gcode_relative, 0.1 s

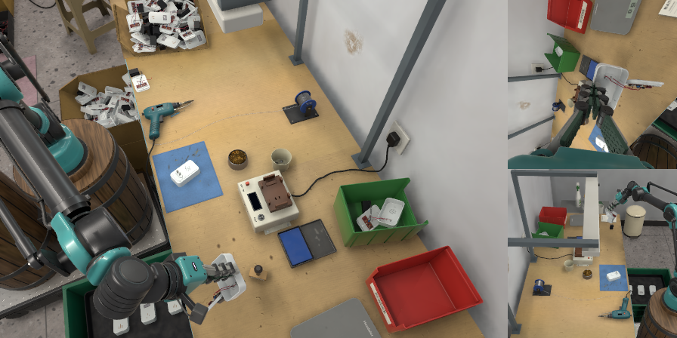R 586 -741 276, 68 2 -73, -73 -2 -68, 1. Camera 551 -955 1028, 22 48 -85, 90 -43 -1

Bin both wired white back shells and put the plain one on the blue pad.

G91 G1 X0.4 Y0.2 Z2.1 A0.0 B0.0 C0.0 S0.0
